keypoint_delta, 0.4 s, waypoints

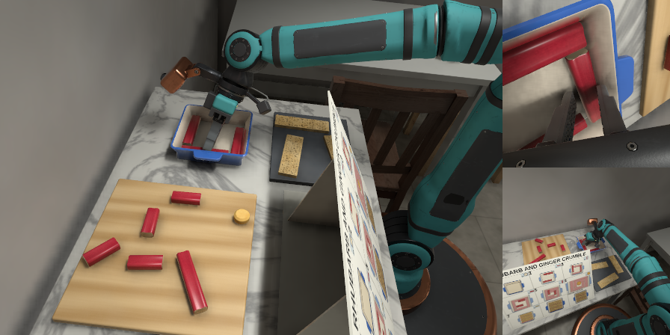R -55 572 666, -34 86 -38, -9 -43 -90, 27. Base. Camera 606, 5 69 72, 100 -7 0

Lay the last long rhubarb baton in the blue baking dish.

R497470495502501499504501498 B500500500
